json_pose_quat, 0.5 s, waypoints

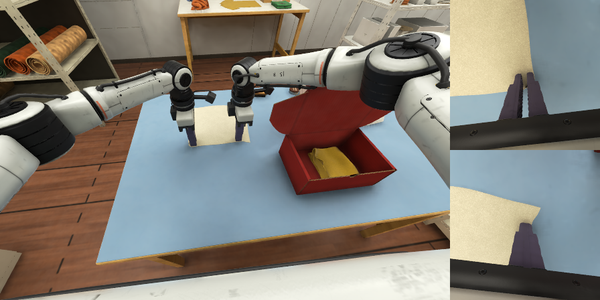R 575 -103 14, 0 0 -100, -100 -4 0, 0. L 572 74 14, 0 -1 -100, -100 -4 0, 9. Base. Head -6 52. Camera 144 -7 487, 62 -6 -78, -10 -100 0
{"right": {"position": [0.575, -0.103, 0.014], "rotation": [0.003, -0.720, 0.694, 0.000], "gripper": 0.000}, "left": {"position": [0.572, 0.074, 0.014], "rotation": [0.001, 0.721, -0.693, 0.004], "gripper": 0.009}, "base": [0.000, 0.000, 0.000], "head": [-0.099, 0.902]}

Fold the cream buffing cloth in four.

{"right": {"position": [0.575, -0.104, 0.012], "rotation": [0.001, -0.720, 0.694, 0.001]}, "left": {"position": [0.572, 0.074, 0.013], "rotation": [0.000, 0.721, -0.693, 0.002], "gripper": 0.005}}
